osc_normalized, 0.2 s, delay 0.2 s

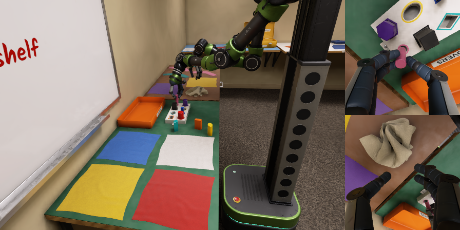R 473 -341 152, -1 0 -100, -70 71 1, 43, tips 0 -30 145, 12 30 147, -12 30 147. L 572 -102 90, 0 0 -100, 62 78 0, 9, tips 0 13 145, 12 -13 146, -12 -13 146. Base. Camera 314 1162 614, 20 -87 -46, -98 -20 -6

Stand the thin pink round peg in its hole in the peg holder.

[0.000, 0.000, 0.000, 0.000, 0.000, 0.000, 0.31, 0.000, 0.000, 0.000, 0.000, 0.000, 0.000, 0.000, 0.000, 0.000, 0.000, 0.006, 0.000, 0.000, 0.000, 0.000, 1.00, 0.000, 0.000, 0.000, 0.000, 0.000, 0.000, 0.000, 0.000, 0.000, 0.000, 0.000, 0.000]
